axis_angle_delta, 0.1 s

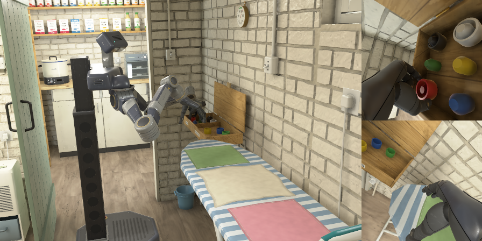R 423 -265 177, 0 0 -100, 100 0 0, 96, tips 15 -12 123, 21 106 124, 4 106 125, -13 107 122, -28 104 102. L 575 293 39, -24 24 -94, -71 -70 0, 26, tips 15 -19 124, 15 -75 125, 7 -45 63, -11 -42 56, -22 -42 51. Base. Camera -20 -1925 651, 22 94 -26, 97 -23 -3

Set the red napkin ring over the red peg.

right position: 0.0 0.0 0.0
left position: 0.0 -0.1 -0.6; gripper: 1.1; thumb: 0.1 -1.1 -0.2; index: 0.1 1.2 -0.2; ring: 0.0 0.0 0.0; little: 0.0 0.0 0.0
base: 0.0 0.0 0.0
